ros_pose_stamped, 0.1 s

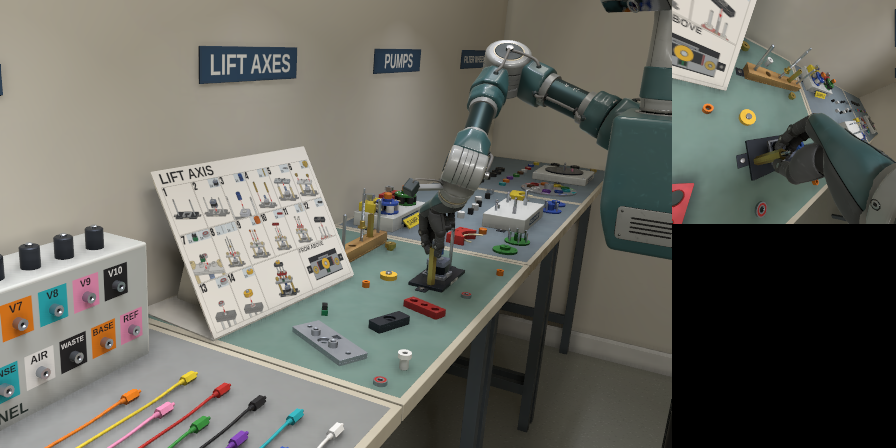R 431 -36 85, -8 -11 -99, 73 -68 2, 8, tips 15 36 125, 24 61 126, 6 55 125, -11 43 56, -22 42 51. Base. Camera -11 1234 504, 45 -85 -27, -87 -48 5
pose: {position: {x: 0.4313, y: -0.0361, z: 0.0847}, orientation: {x: 0.916, y: 0.396, z: -0.059, w: 0.034}}
gripper: {position: 0.0076}
thumb: {thumb_x: 0.0154, thumb_y: 0.0355, thumb_z: 0.1245}
index: {index_x: 0.0241, index_y: 0.0610, index_z: 0.1258}
middle: {middle_x: 0.0057, middle_y: 0.0551, middle_z: 0.1249}
ring: {ring_x: -0.0106, ring_y: 0.0426, ring_z: 0.0557}
little: {little_x: -0.0222, little_y: 0.0423, little_z: 0.0507}
base: {forward: 0.0000, left: 0.0000, turn_left: 0.000}

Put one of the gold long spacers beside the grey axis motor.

pose: {position: {x: 0.4314, y: -0.0359, z: 0.0852}, orientation: {x: 0.915, y: 0.397, z: -0.059, w: 0.033}}
gripper: {position: 0.0097}
thumb: {thumb_x: 0.0156, thumb_y: 0.0351, thumb_z: 0.1243}
index: {index_x: 0.0241, index_y: 0.0630, index_z: 0.1258}
middle: {middle_x: 0.0057, middle_y: 0.0571, middle_z: 0.1249}
ring: {ring_x: -0.0108, ring_y: 0.0428, ring_z: 0.0556}
little: {little_x: -0.0217, little_y: 0.0423, little_z: 0.0505}
base: {forward: 0.0000, left: -0.0001, turn_left: 0.000}
